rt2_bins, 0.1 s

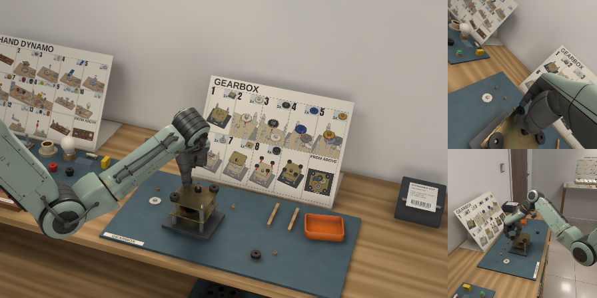R 564 -312 980, 2 0 -100, 98 19 1, 9, tips 20 38 148, 21 77 150, 8 54 75, -14 52 68. Camera -777 -712 1944, 83 19 -53, 25 -97 4

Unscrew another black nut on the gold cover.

0 128 127 128 128 129 156 255 128 127 128 128 130 129 128 128 128 128 128 128
